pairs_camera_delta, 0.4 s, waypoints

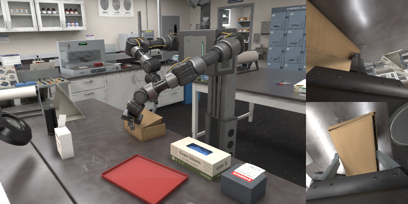R -49 63 1461, -22 97 12, 83 12 55, 110. L -138 130 1413, -24 50 83, -94 -33 -7, 0. Base. Camera 582, -4 -96 -28

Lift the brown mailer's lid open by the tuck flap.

R: position x=-11 y=-32 z=-16 rotation rx=-0.4 ry=+0.0 rz=+0.7 grip=-1 | L: position x=+2 y=+0 z=+2 rotation rx=+0.3 ry=+0.4 rz=-0.2 grip=+1 | base forward=+0 left=+0 turn_left=+0.0
